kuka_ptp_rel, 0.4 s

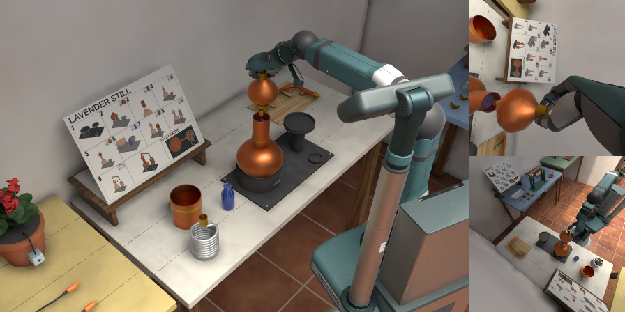R joints -19 -6 94 40 -53, 557 151 441, 53 -33 -78, 52 85 0, 20, tips 16 29 124, 22 63 126, 4 64 126. Torso joints 482. Base. Camera -605 764 1264, 69 -31 -66, -41 -91 0

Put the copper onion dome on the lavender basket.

PTP_REL {A1 0.07, A2 -0.97, A3 6.06, A4 -5.73, A5 1.67}
GRIP(4.7)
